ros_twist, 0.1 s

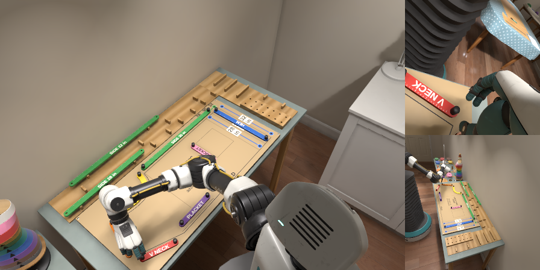R 326 -379 77, 0 3 -100, -17 98 3, 33, tips 15 23 125, 24 72 126, 6 70 126, -10 40 66, -21 39 60. Base. Camera 293 179 1248, -24 -62 -75, -94 35 0

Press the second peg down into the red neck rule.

twist: {linear: {x: -0.059, y: 0.096, z: 0.159}, angular: {x: 0.00, y: 0.00, z: 0.00}}
gripper: {position: 0.034}
thumb: {thumb_x: 0.000, thumb_y: 0.000, thumb_z: 0.000}
index: {index_x: 0.000, index_y: 0.000, index_z: 0.000}
middle: {middle_x: 0.000, middle_y: 0.000, middle_z: 0.000}
ring: {ring_x: 0.000, ring_y: 0.000, ring_z: 0.000}
little: {little_x: 0.000, little_y: 0.000, little_z: 0.000}
cmd_vel: {linear: {x: 0.000, y: 0.000}, angular: {z: 0.00}}
